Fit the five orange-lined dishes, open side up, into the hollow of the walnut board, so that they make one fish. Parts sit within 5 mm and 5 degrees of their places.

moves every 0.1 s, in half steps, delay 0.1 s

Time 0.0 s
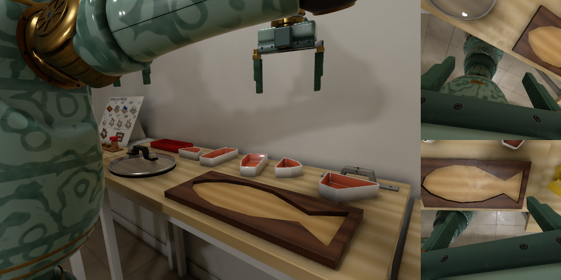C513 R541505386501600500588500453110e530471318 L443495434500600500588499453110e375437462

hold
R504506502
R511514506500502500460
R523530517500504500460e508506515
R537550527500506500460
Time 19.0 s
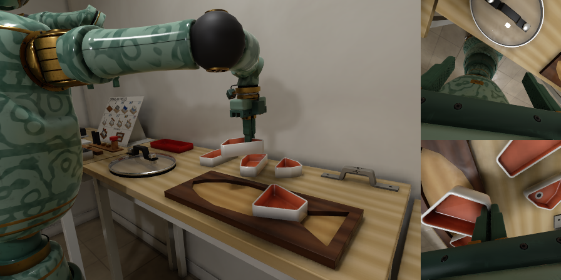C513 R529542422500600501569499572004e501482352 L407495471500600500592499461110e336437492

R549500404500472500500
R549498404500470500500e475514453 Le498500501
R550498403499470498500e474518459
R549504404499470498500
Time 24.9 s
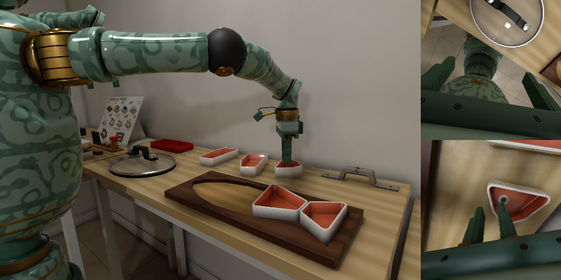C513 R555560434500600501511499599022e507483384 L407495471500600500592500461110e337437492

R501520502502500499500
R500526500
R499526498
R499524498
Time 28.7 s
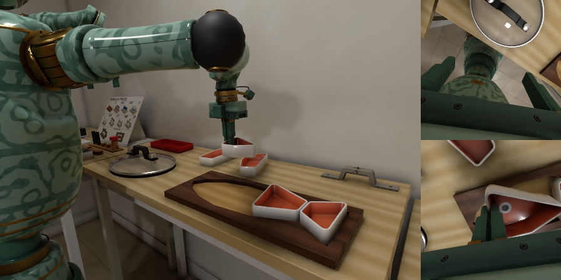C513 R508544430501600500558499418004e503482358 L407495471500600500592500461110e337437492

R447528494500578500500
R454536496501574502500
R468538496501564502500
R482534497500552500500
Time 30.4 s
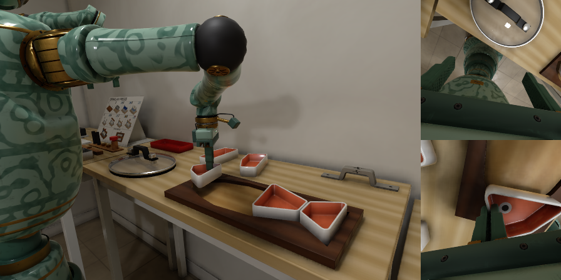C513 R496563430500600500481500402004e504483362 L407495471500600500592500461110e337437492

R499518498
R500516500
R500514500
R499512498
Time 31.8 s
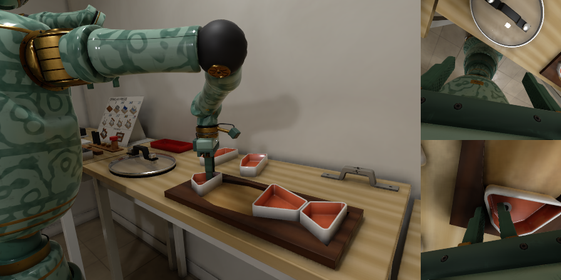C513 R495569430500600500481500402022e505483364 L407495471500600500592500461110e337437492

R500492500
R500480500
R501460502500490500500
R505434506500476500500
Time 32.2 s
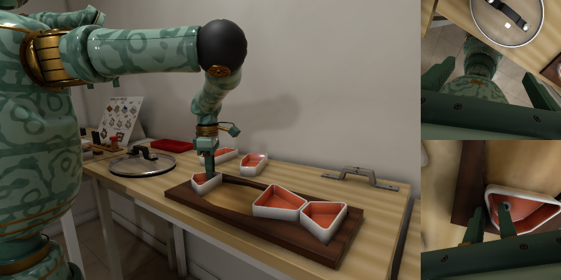C513 R496566429500600500482500402022e505483362 L407495471500600500592500461110e337437492

R516424521500460500500
R534428542500446500500
R550446563500438500500
R560466575500436500500
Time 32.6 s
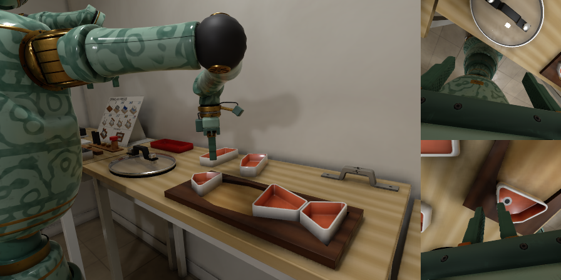C513 R500552434500600500508500400022e505481363 L407495471500600500592500461110e337437492

R563484578500438500500
R567496580502436499500
R566512578502436499500
R563526575502438499500
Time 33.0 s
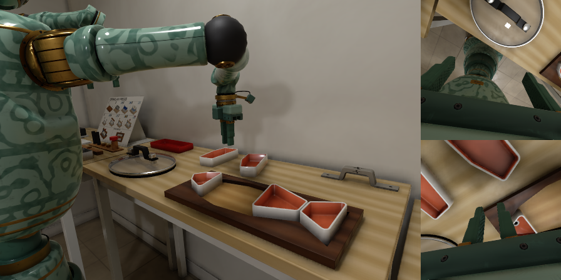C513 R515548453499600500558501419022e507479384 L407495471500600500592500461110e337437492

R551540564500442497500
R535550543500452497500e492518563
R520548523502464499500
R508534506503476497500
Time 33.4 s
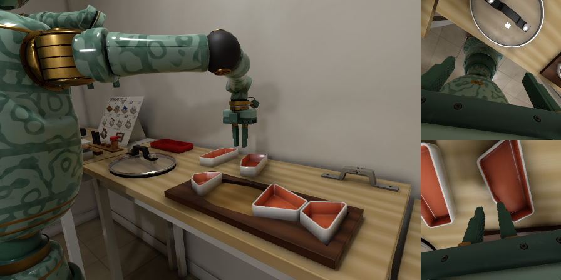C513 R525556465499600500585500447022e506483398 L407495471500600500592500461110e337437492

R503522500502488496500
R502510499502496499500
hold
R499498498500500500500
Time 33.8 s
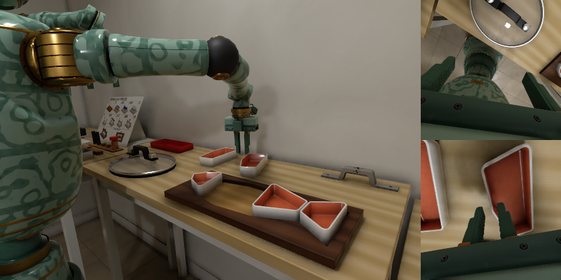C513 R525561465500600501589500455022e506484398 L407495471500600500592500461110e337437492

R499498498
hold
R500502500
R500506500
R500514500
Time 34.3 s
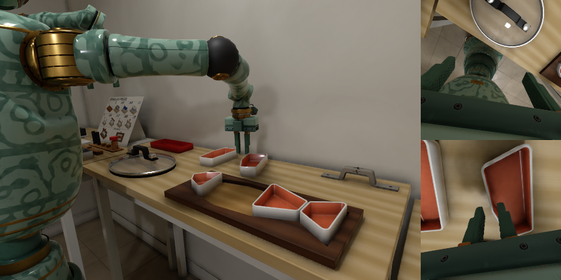C513 R525561465500600501589500455022e505484398 L407495471500600500592500461110e337437492

R499524498
R499526498
R500522500
R500520500
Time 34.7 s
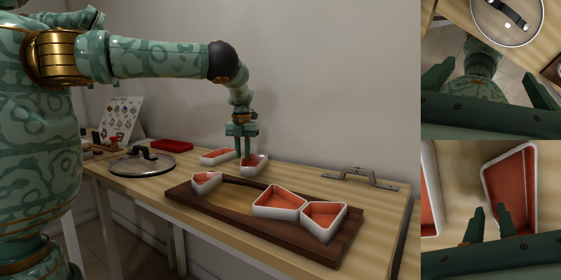C513 R525566465500600501589500455022e505487400 L407495471500600500592500461110e337437492

R499518498
R499512498
R499508498
hold
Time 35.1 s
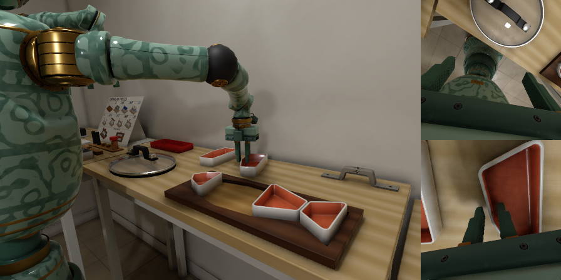C513 R525570465500600501589500455022e505488400 L407495471500600500592500461110e337437492

R500500500
R500498500500500500478
hold
hold
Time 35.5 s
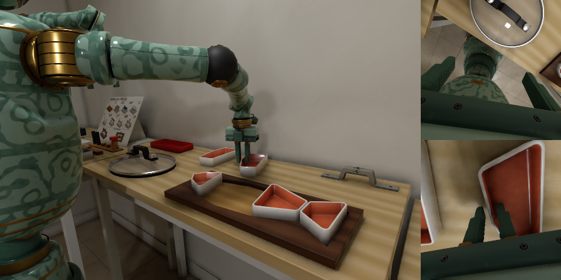C513 R525570465500600501589500455003e505488400 L407495471500600500592500461110e337437492

hold
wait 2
R500488500
R500472500
R499444498500506500500
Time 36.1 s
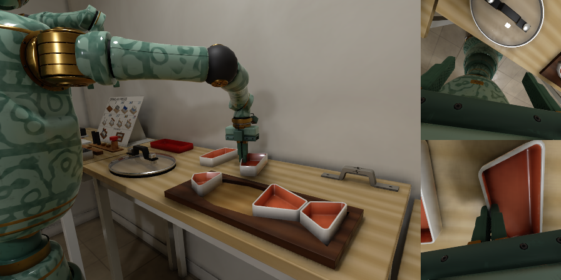C513 R525567465500600501589500455004e505487400 L407495471500600500592500461110e337437492

R499422496499514498500
R498414486499536498500
R499418472500560500500
R501434449500570500500
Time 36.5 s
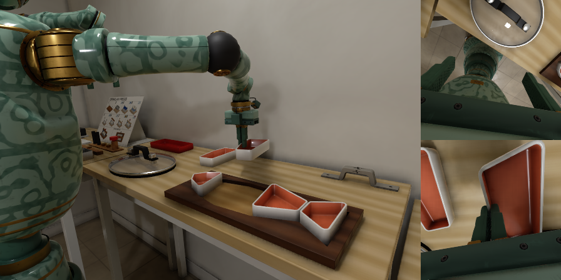C513 R525553463501600500579500438004e506482396 L407495471500600500592500461110e337437492

R500448431500574500500e506476425
R500464418500574500500e503486418
R497478412500574500500
R499490411500574500500
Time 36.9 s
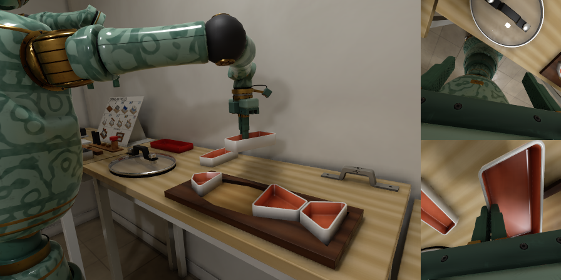C513 R525543446501600501529501404004e507477376 L407495471500600500592499461110e337437492

R499498411498574501500
R500504412498572501500
R500512412498572501500
R498524416500572500500
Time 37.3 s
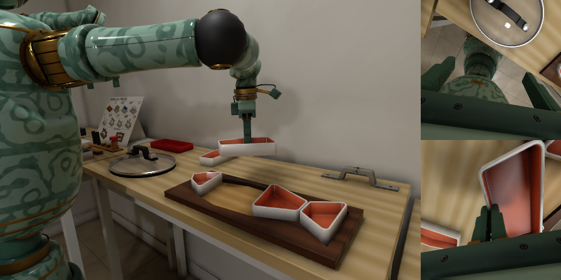C513 R525544427500600501475501403004e503481358 L407495471500600500592499461110e337437492

R499536426500570500500
R498544446498560501500e481518463
R498544467498548501500e490516482
R500534484498534501500
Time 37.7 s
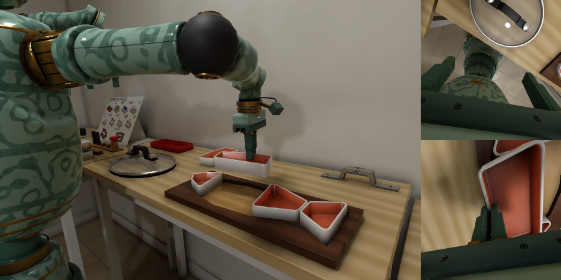C513 R525553415500600501435501424004e499485348 L407495471500600500592500461110e337437492

R500520494500520500500
R499508498499508498500
hold
hold
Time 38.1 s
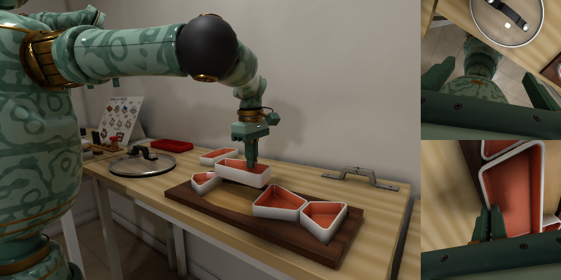C513 R525556415501600500428501430004e499485348 L407495471500600500592500461110e337437492

hold
R498502501500500503500
R500506503498500504500
R500512503
R500518500
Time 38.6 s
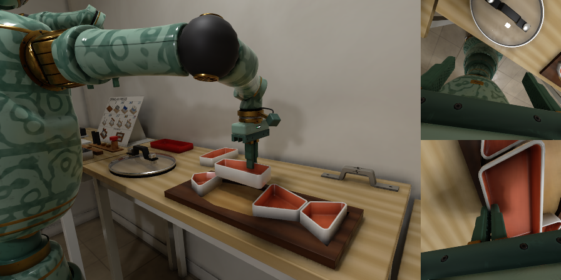C513 R525557415499600500428499430004e500485350 L407495471500600500592500461110e337437492

R499522498
R499522498
R499520498
R499518498
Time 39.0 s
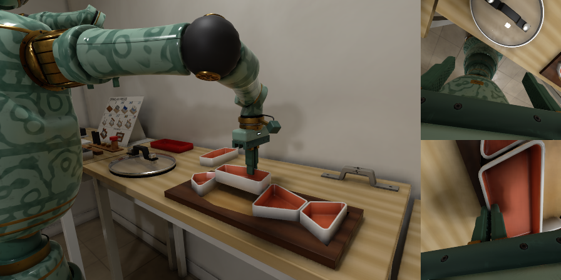C513 R526563415499600500428499430004e501485351 L407495471500600500592500461110e337437492

R499516498
R500514500
R498510501
R497508500
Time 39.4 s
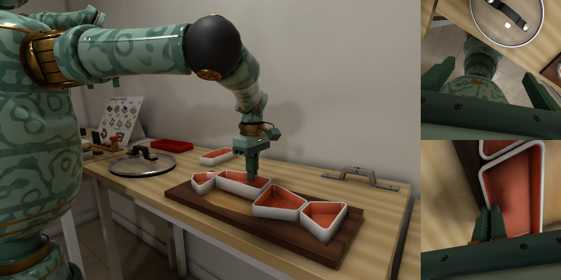C513 R526567415499600500428499430004e501484353 L407495471500600500592500461110e337437492

R499504498
R499500498
hold
hold
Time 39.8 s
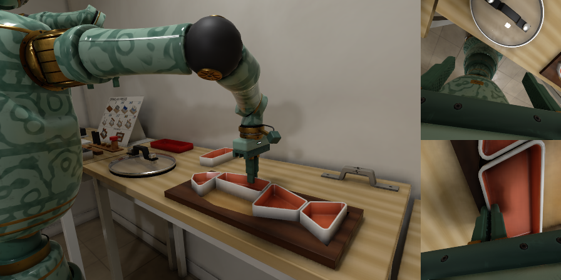C513 R525568415499600500428499430004e501484353 L407495471500600500592500461110e337437492

R499500498500500500518
hold
hold
R500500500
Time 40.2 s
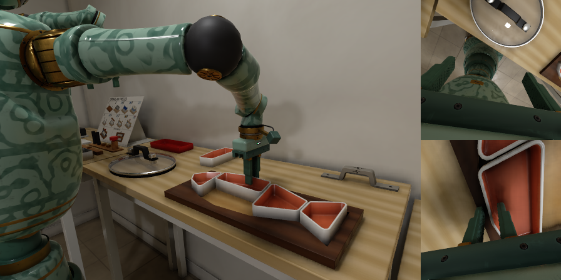C513 R525568415499600500428499430022e501484353 L407495471500600500592500461110e337437492

R500492500
R500480500
R498460504500494500500
R494436511500480500500
R487426530500466500500
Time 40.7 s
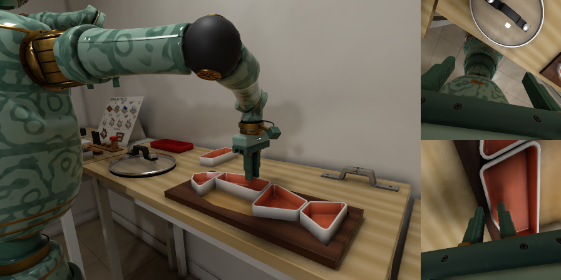C513 R525562416499600500431500428022e501484351 L407495471500600500592500461110e337437492

R478434559500454500500
R471450582500446500500
R465468594500444500500
R462482597501446502500
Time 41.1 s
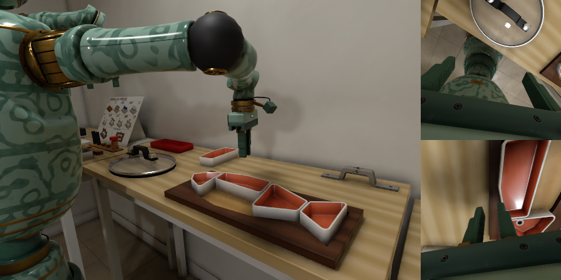C513 R520549429500600500460500408022e505481362 L407495471500600500592500461110e337437492

R462490600501446502500
R462494600500446500500
R462496600500446500500e505482602
R462500600502446499500
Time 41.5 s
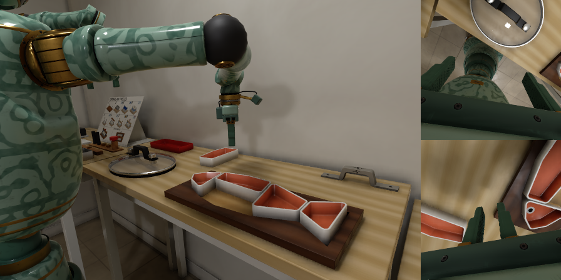C513 R513547448499600500495500400022e507478378 L407495471500600500592500461110e337437492

R462500600503446500500
R462502597501446502500
R462506597503448500500
R462514597502448499500
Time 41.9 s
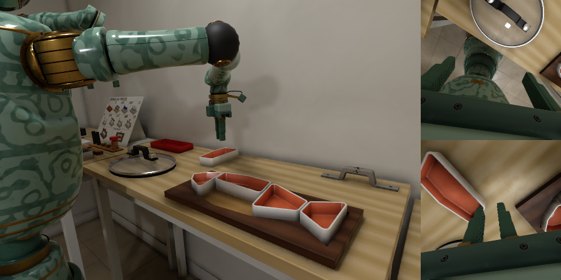C513 R504548473499600499540500409022e504477405 L407495471500600500592500461110e337437492

R465524594502448499500
R471536579502452499500
R481546554503460500500
R489544530503470500500
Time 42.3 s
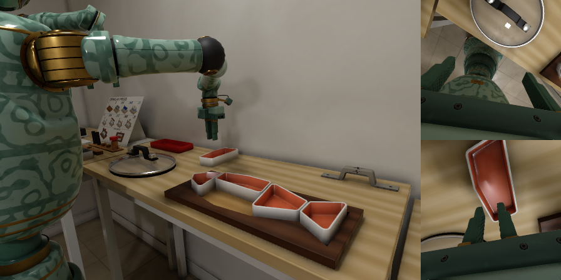C513 R497554492500600499571500430022e497483422 L407495471500600500592500461110e337437492

R496532511502480499500
R500520503502490499500
hold
R502500499502500499500
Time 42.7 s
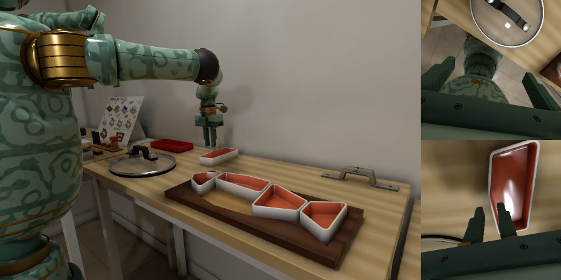C513 R496560494500600500580500439022e495487424 L407495471500600500592500461110e337437492

hold
hold
R500504500
R500510500
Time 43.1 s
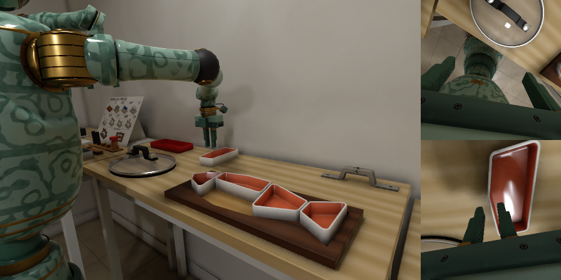C513 R496560494500600501579500439022e495487424 L407495471500600500592500461110e337437492

R499520498
R499526498
R499526498
R500522500
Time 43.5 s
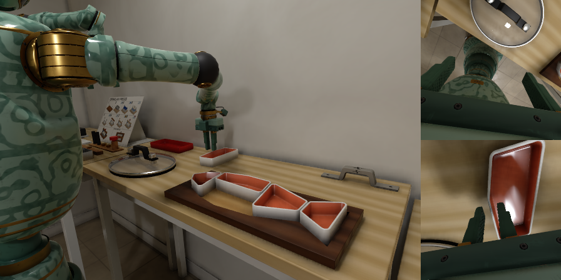C513 R496565494500600500579500439022e494489425 L407495471500600500592500461110e337437492

R500518500
R499516498
R499510498
hold
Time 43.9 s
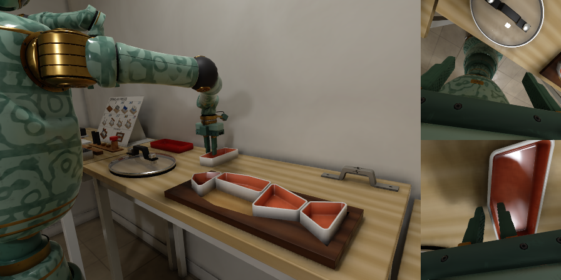C513 R496569494500600501579500439022e494491425 L407495471500600500592500461110e337437492

R502502499
R502500499500500500478
hold
hold
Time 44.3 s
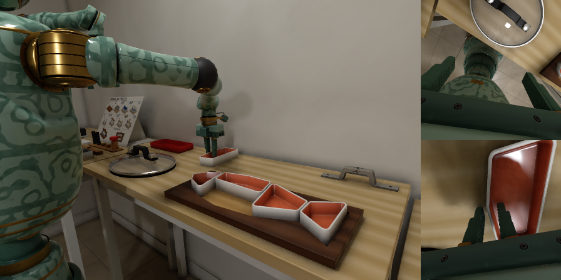C513 R496570494500600501579500439003e494492425 L407495471500600500592500461110e337437492

hold
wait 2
R499486498
R499470498500498500500
R500442500500496500500e506464495
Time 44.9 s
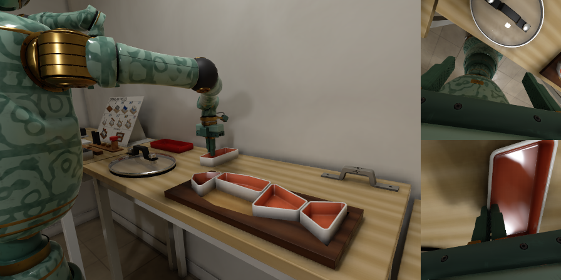C513 R496568494500600501580500439004e495490424 L407495471500600500592500461110e337437492

R499418496500492500500
R500408476499480498500
R502416453499468498500
R502432429500462500500
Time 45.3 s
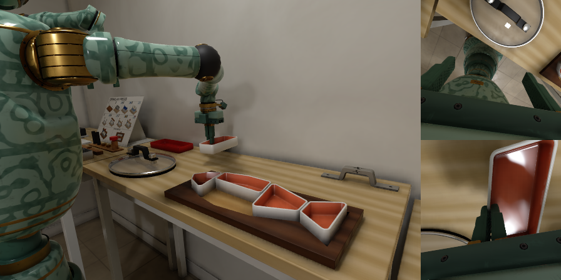C513 R496552491501600501586500449004e499481418 L407495471500600500592499461110e337437492

R504452411498462501500
R505468400498460501500
R504482398498462501500
R503490397499462498500
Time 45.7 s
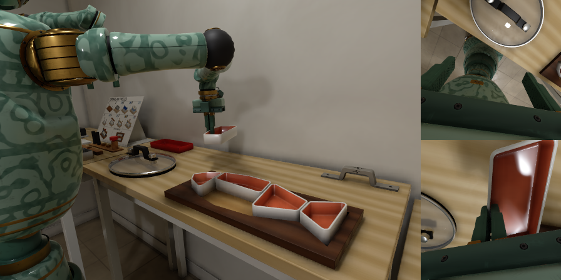C513 R497543472500600501597500475004e506478397 L407495471500600500592499461110e337437492

R504496395499462498500
R504498395498462501500
R504498395498462501500
R504498395497460500500
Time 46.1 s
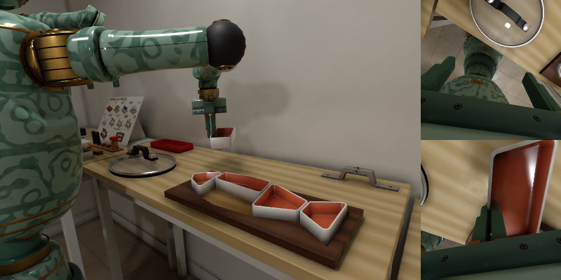C513 R498542450500600502600500503004e507480374 L407495471500600500592499461110e337437492

R504498395499462498500
R504498395499462498500
R504498393497462500500
R504500395497462500500e457512397
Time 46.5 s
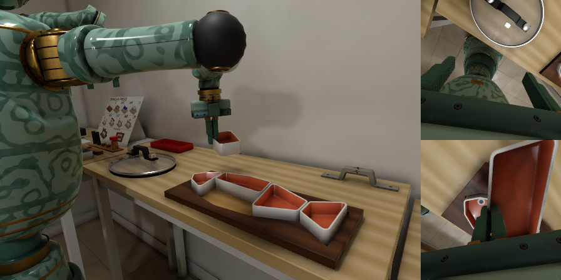C513 R499542431500600502596499528004e503481357 L407495471500600500592499461110e337437492

R504502395500462500500e447516397
R504506395500462500500e436522399
R503510397500462500500
R504522401499462498500
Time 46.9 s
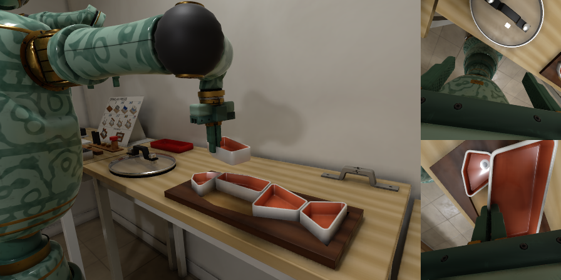C513 R500543405500600502582499557004e487486331 L407495471500600500592499461110e337437492

R503532410499464498500e427524431
R502542432499470498500e444532454
R501546456499474498500e463528473
R501538477499482498500e479520489 Le498502501
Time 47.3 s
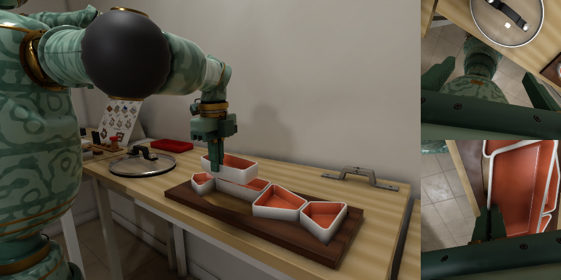C513 R501550390500600501567499574004e476490321 L407495471500600500592499461110e337437492

R499522493500490500500
R499508498
hold
hold
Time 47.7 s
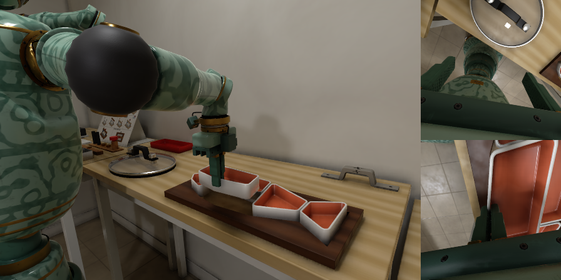C513 R501556387500600500560500580004e474493320 L407495471500600500592500461110e337437492

hold
R501504502
R501512502500498497500
R500520500
R500528500
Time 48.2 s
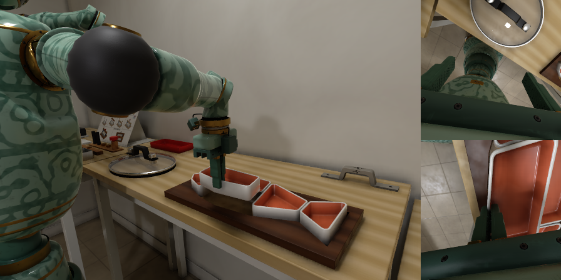C513 R501558387501600500560500580004e474493320 L407495471500600500592500461110e337437492

R500528500e498518504
R499524498
R497518500
R497516500
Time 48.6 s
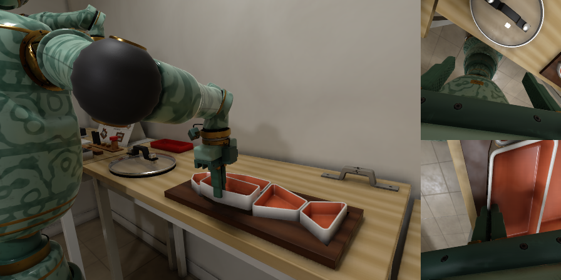C513 R501564387501600500560499580004e474496320 L407495471500600500592500461110e337437492

R500512500
R500508500
R500504500
hold
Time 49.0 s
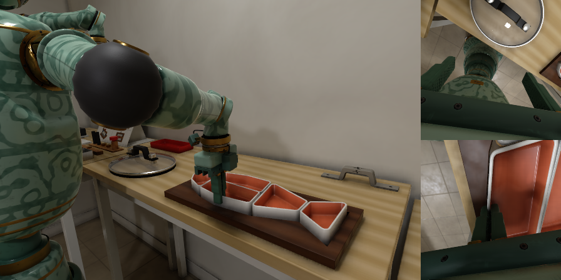C513 R501568387501600500560499580004e474497321 L407495471500600500592500461110e337437492

hold
hold
R500500500500500500518
hold
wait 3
